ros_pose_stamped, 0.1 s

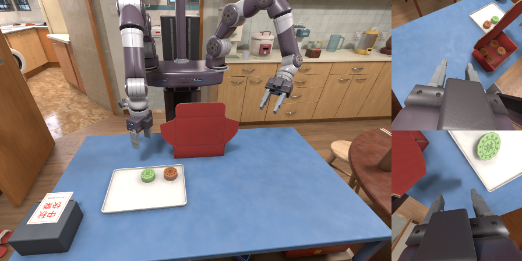R 476 -182 100, -6 -6 -100, 88 -48 -3, 66. L 448 331 210, 53 -52 -67, -71 -71 -1, 46. Base. Camera 1124 -35 566, -83 9 -55, 10 100 1
right_pose: {position: {x: 0.4759, y: -0.1818, z: 0.0996}, orientation: {x: 0.859, y: 0.510, z: -0.044, w: 0.011}}
right_gripper: {position: 0.0662}
left_pose: {position: {x: 0.4479, y: 0.3314, z: 0.2097}, orientation: {x: 0.844, y: -0.350, z: 0.378, w: 0.151}}
left_gripper: {position: 0.0460}
base: {forward: 0.0000, left: 0.0000, turn_left: 0.000}

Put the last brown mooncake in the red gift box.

right_pose: {position: {x: 0.5289, y: -0.1741, z: 0.0958}, orientation: {x: 0.822, y: 0.570, z: -0.018, w: 0.000}}
left_pose: {position: {x: 0.4482, y: 0.3315, z: 0.2094}, orientation: {x: 0.844, y: -0.350, z: 0.378, w: 0.151}}
base: {forward: 0.0001, left: 0.0001, turn_left: 0.000}
